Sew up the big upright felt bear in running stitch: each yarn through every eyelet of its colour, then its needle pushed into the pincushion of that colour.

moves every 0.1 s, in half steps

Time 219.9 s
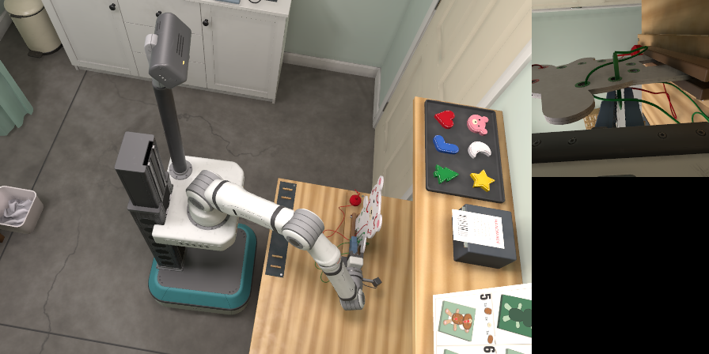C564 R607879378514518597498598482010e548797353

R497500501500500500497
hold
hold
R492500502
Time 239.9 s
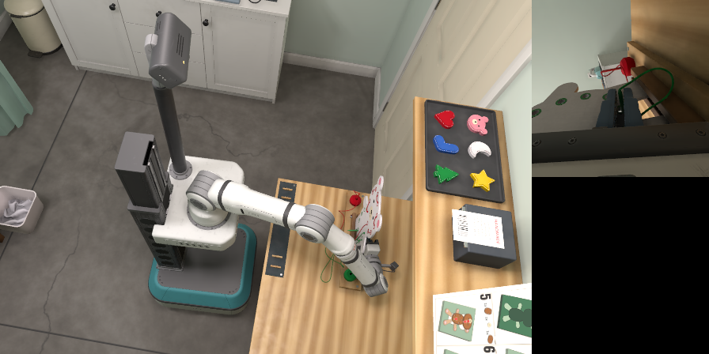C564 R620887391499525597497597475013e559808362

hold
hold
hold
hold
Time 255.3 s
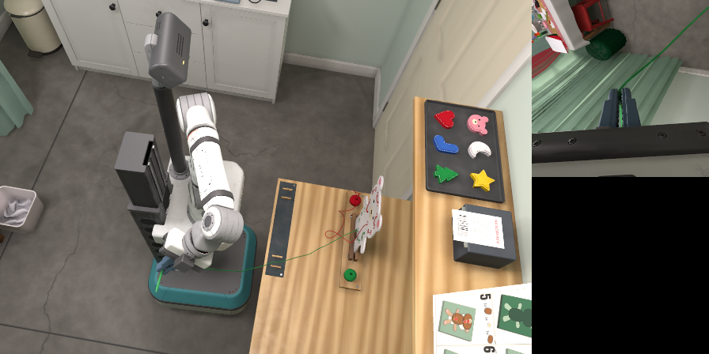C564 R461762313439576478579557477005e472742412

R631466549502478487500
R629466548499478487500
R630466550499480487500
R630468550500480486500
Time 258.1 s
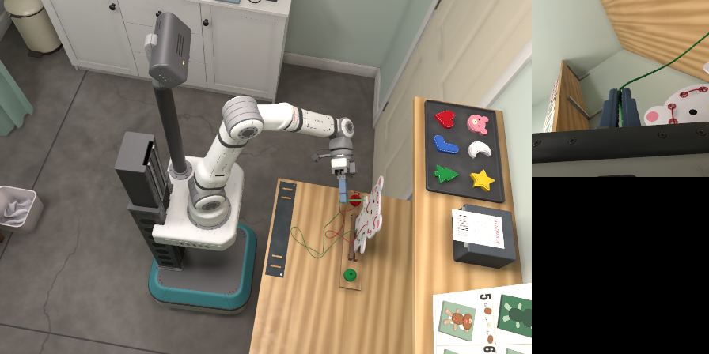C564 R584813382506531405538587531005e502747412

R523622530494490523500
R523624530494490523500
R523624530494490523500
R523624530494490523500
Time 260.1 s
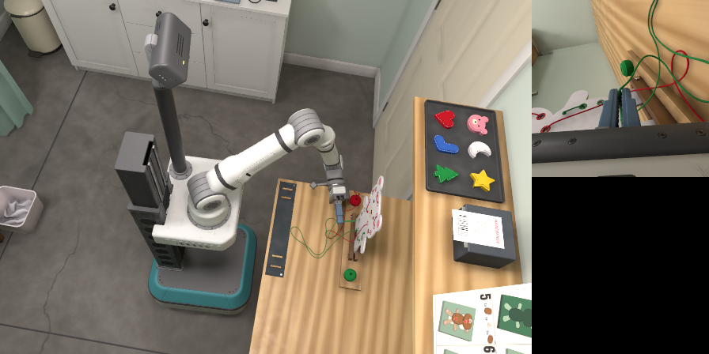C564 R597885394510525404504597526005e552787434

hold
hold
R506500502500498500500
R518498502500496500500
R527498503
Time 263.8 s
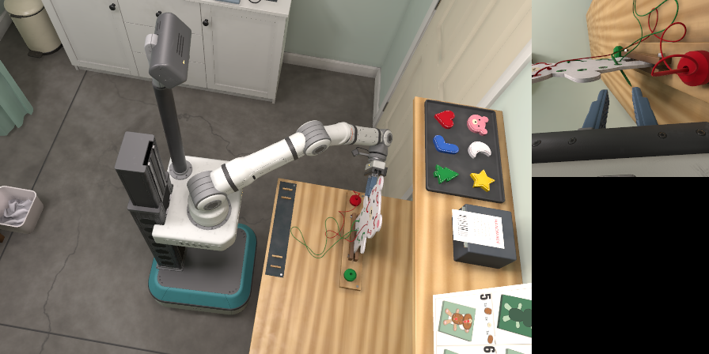C564 R625876417479534408500594535031e562811440

R493524428500506507500
R494526429501506506500
R494522436501506506500
R495516453
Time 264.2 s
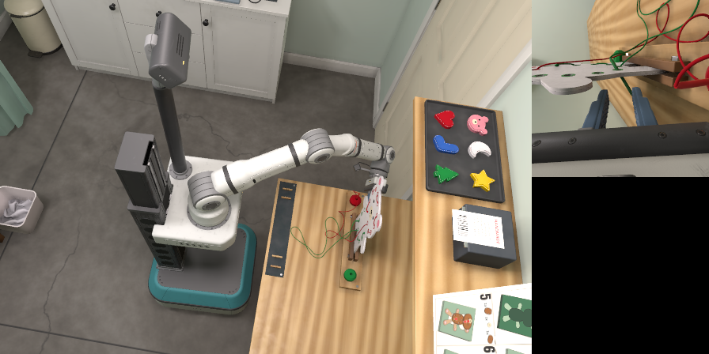C564 R623881403473533410498594535031e565811433

R493510471
R495502489
R498500496502500501500
hold
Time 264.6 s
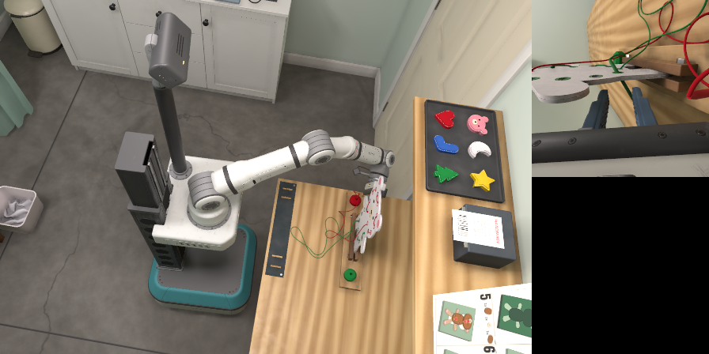C564 R623882401473534410497593536031e565811431

R500500500500500500500
R500500500499500502510
R502502497497498508500
R506506494496494517500
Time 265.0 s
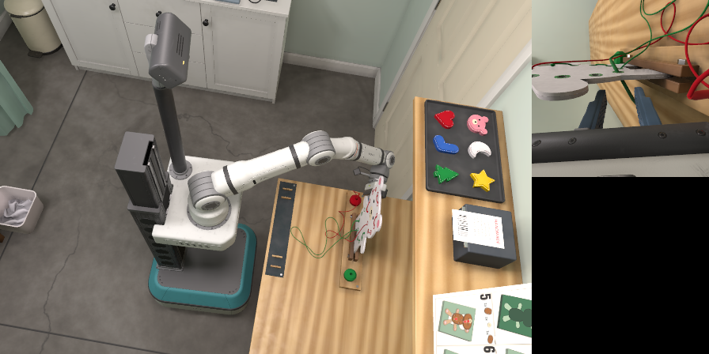C564 R623883400472532409493594535040e565812431

R507508493494492523500
R506508494494494523500
R503504495
R501502496499498504500
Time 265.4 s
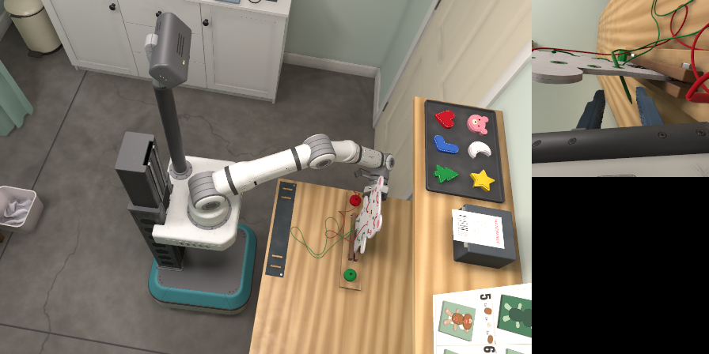C564 R624884399472526407481593532041e567817431

R497500493
R496502488
R495504482
R494504484500500500497
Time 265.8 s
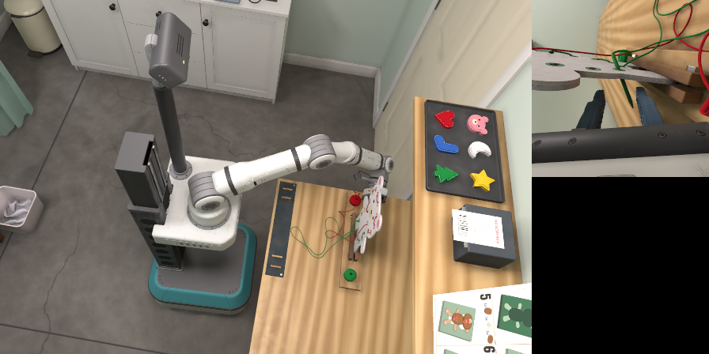C564 R623885396472526407480593532041e567816430

R497502491
hold
R500500500
hold
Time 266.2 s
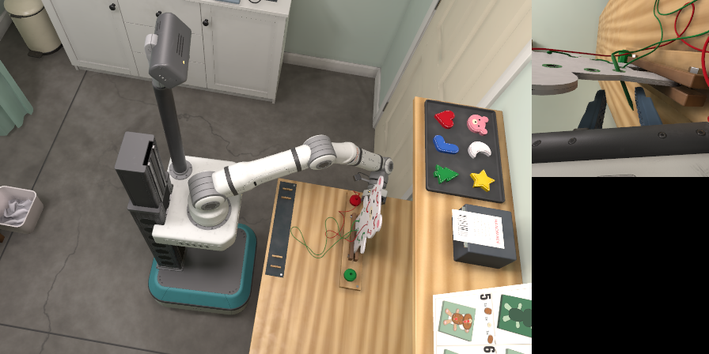C564 R623885396472526407480593532038e567815429

R499500502500500500497
hold
R500500500500500500497
hold
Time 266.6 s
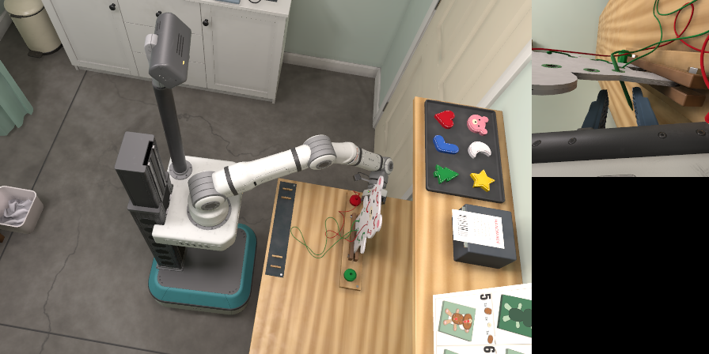C564 R623885396472526407480593532032e567815429

R498498499500500500497
hold
R500498500500500500497
hold
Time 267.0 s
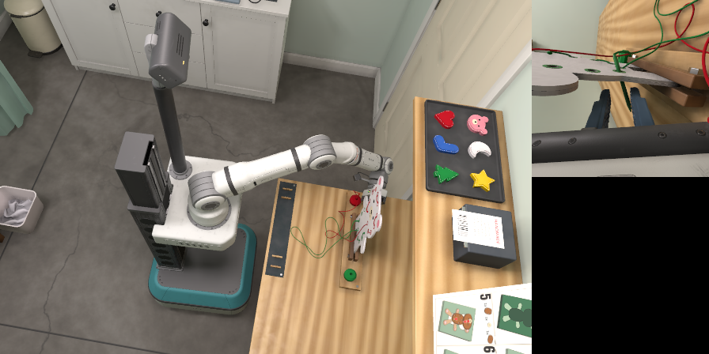C564 R623885396472526407480593532026e567815429

R500500500500500500497
hold
R500500500500500500497
hold
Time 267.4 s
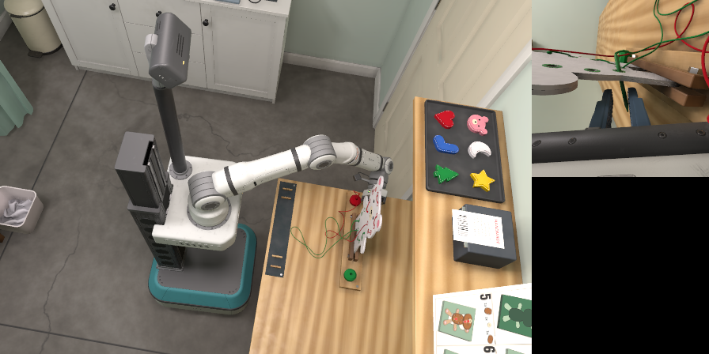C564 R623885396472526407480593532020e567815429

R500500500500500500497
hold
R500500500500500500497
hold
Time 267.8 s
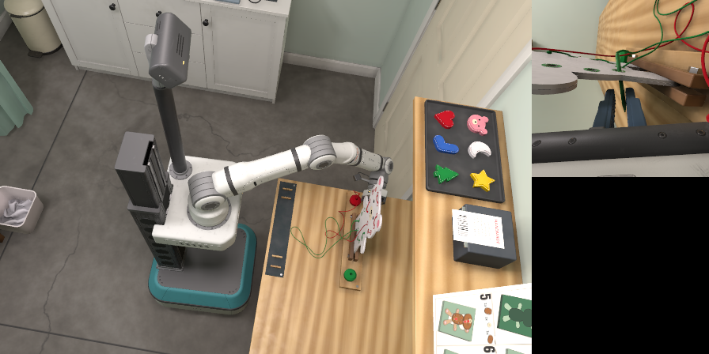C564 R623885396472526407480593532014e567815429

R498498499500500500497
hold
R500500500500500500497
hold
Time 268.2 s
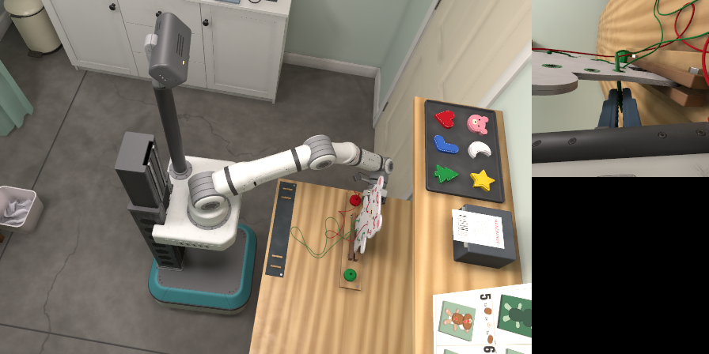C564 R623885396472526407480593532006e567815429

R499500502500500500497
hold
hold
R501500498500500500508
R507500497499500497500
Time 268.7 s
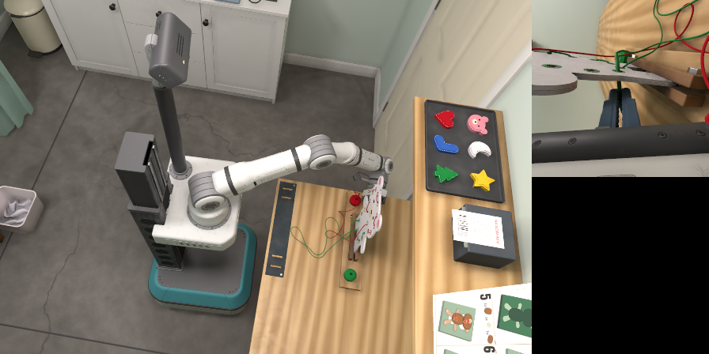C564 R623885396472526407480593532004e567815429

R512500496498498492500
R514496493496492478500
R513494487493486467500
R514492486493486464500
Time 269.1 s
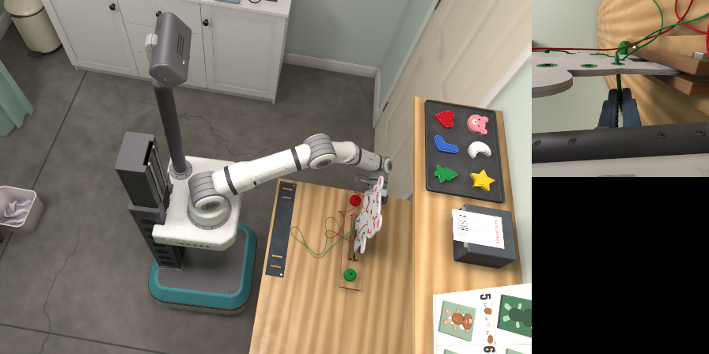C564 R626885394481526405492596528005e566813429

R519494486496490471500
R532496488497494483500
R539494492
R533482505496500499500
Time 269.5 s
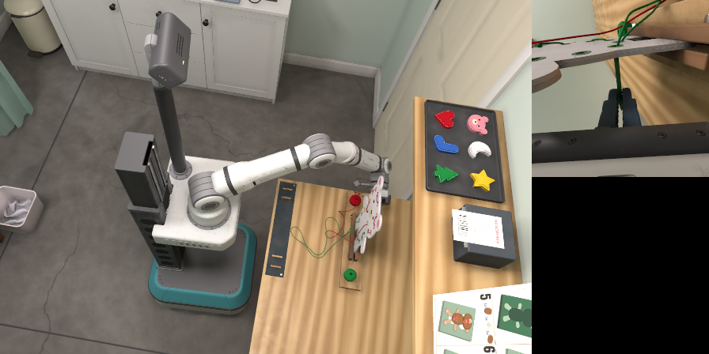C564 R632883392489526404504597526005e566813428

R521464516494502501500
R509448526492502502500
R506442531492502502500
R502446530492502502500
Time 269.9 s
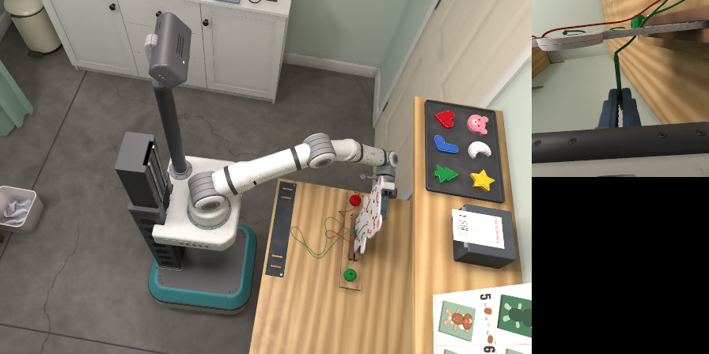C564 R635874397487521403503598521005e566814430

R498454525493504503500
R483470518
R471486512497502501500
R463496509
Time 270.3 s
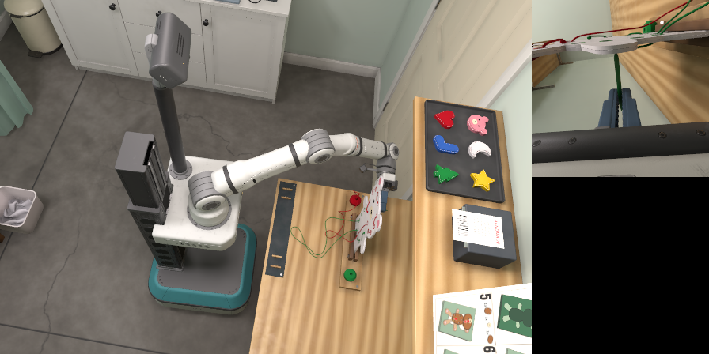C564 R632867401486517403503598517005e564810432

R462500506
R460500507
R460500507
R465498506
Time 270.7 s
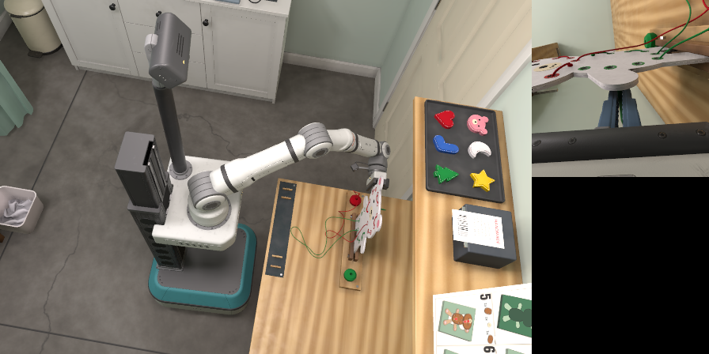C564 R624867402486517403503599517005e561804434

R473500504
R483500503
hold
hold
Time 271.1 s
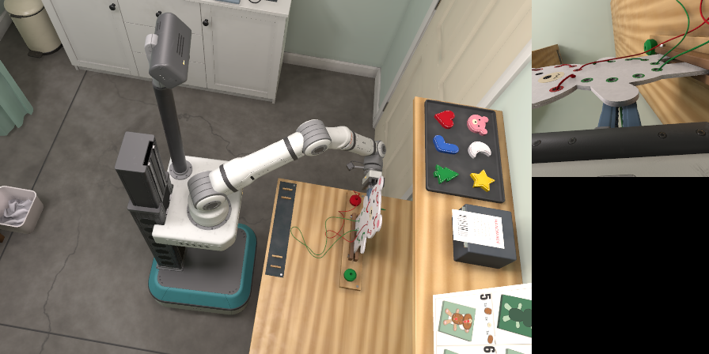C564 R621867403486517403503599517005e560801434

R507500500501502498490
R519498501500502493500
R532498502498506474500
R539496507496510452500
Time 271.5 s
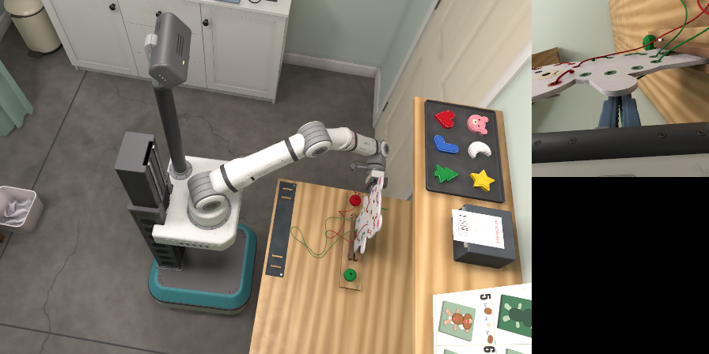C564 R625867403485518403511598517005e561804434

R541494511496514435500
R539494514494516426500
R537494513493518423500
R533494512492518422500
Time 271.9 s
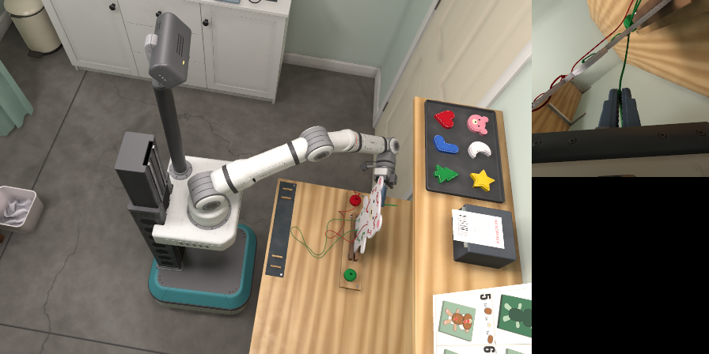C564 R633866406484522404559580509005e564811434

R528494512492520422500
R525496509493520423500
R522498507493522423500
R518498505493522423500
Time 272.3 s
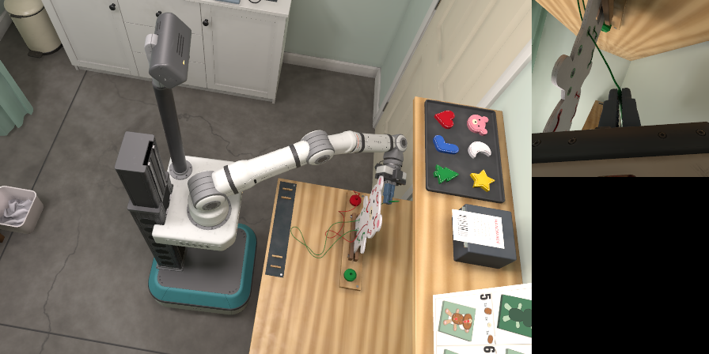C564 R638865408483527405593536494005e566817434

R515500503493524423500
R509504497493524423500
R504508491492526425500
R499510487492526425500
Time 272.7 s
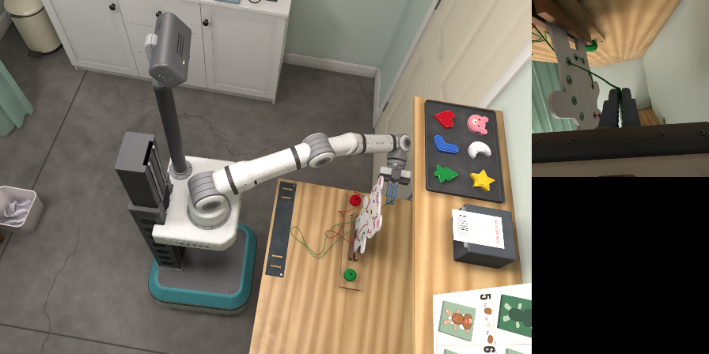C564 R641866407483532407595482476005e567820434

R496514485493526423500
R495514482493528423500
R493516478494530426500
R494518477494530426500
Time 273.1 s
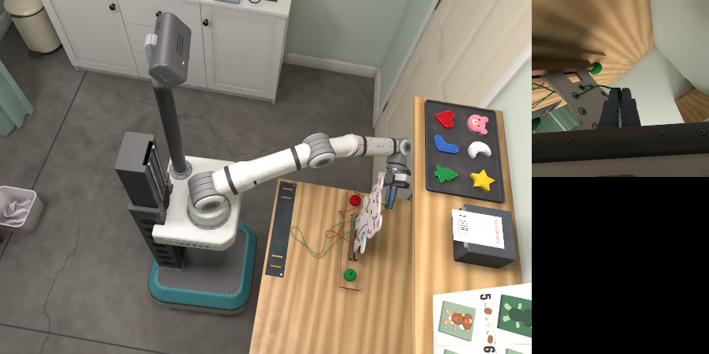C564 R640869404483536408566435462005e567816431

R492522473492530425500
R490522472492530425500
R490522472493530431500
R488518478496526442500
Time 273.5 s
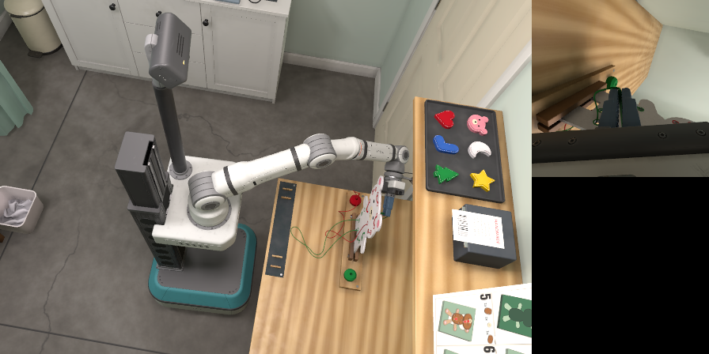C564 R638874398483540410515411457005e566812428

R486512486498518460500
R483504493499508480500
R487502498498504492500
R494500501499502497500
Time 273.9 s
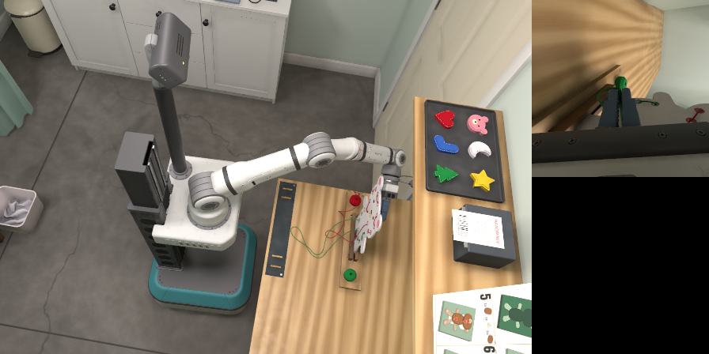C564 R635876396484542411493409458005e565808427

hold
hold
R492498502
R485498504
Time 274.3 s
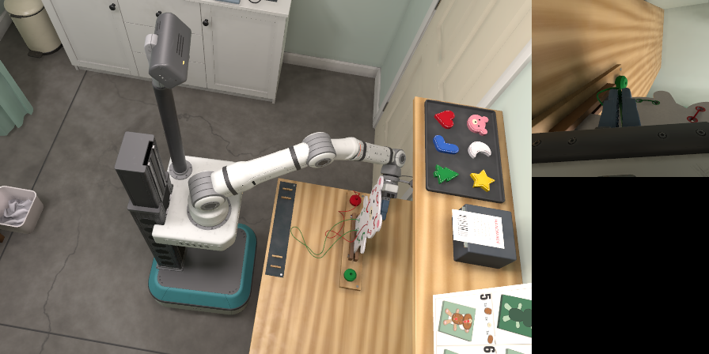C564 R634876396483542411493409458005e565807427

R475498505
R471498504
R468498505501500503500
R468498505
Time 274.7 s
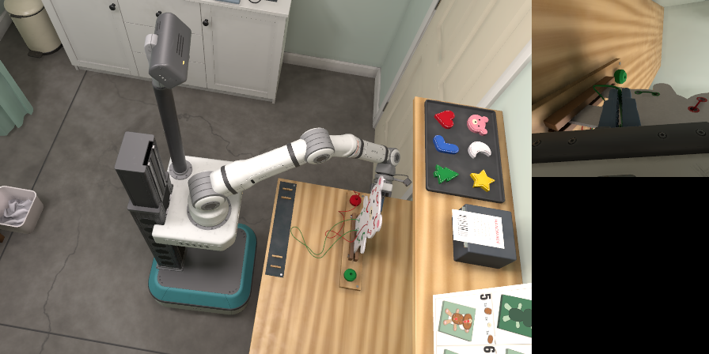C564 R629876397483542411494409458005e562802427

R468498505500500500500
R468500505
R472500506
R479500503500500500526
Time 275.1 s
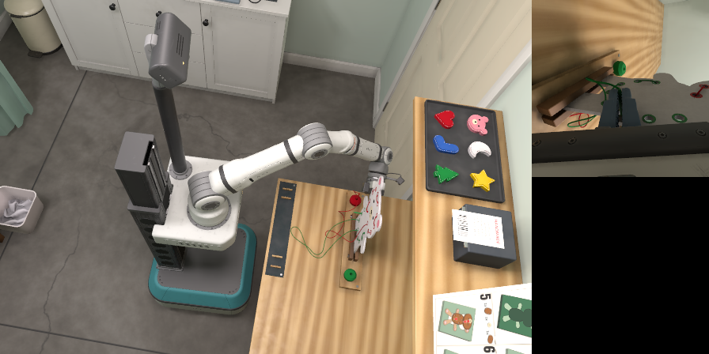C564 R622876398484542411494409458005e560797428

hold
R496500499
hold
hold
